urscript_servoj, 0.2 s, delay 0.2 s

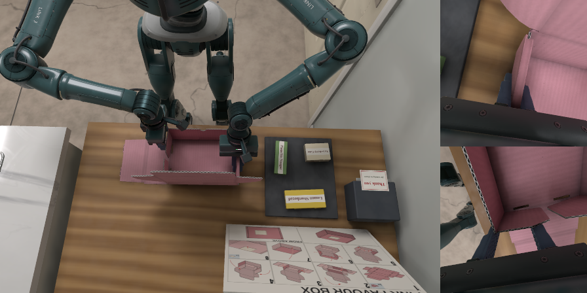R joints 79 20 -102 101 -106 76 -8, 408 -30 48, 6 1 -100, 100 3 6, 54. L joints 86 45 -119 108 -134 55 -95, 488 208 23, 44 1 -90, 2 -100 0, 9. Torso joints 470. Base. Camera 724 186 920, -32 -4 -95, -5 100 -3
servoj([1.3872, 0.3558, -1.7736, 1.7639, -1.8549, 1.3293, -0.1372]) # right
rq_move(129) # right
servoj([1.5065, 0.7933, -2.0849, 1.8888, -2.3346, 0.9515, -1.6639]) # left
rq_move(235) # left
set_torso([0.470])
set_base([0.000, 0.000, 0.0000])

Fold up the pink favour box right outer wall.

servoj([1.3687, 0.2128, -1.7418, 1.6324, -1.7923, 1.3576, -0.1419]) # right
rq_move(184) # right
servoj([1.4934, 0.7930, -2.0876, 1.8883, -2.3730, 0.9482, -1.6431]) # left
rq_move(255) # left
set_base([0.000, 0.000, -0.0001])
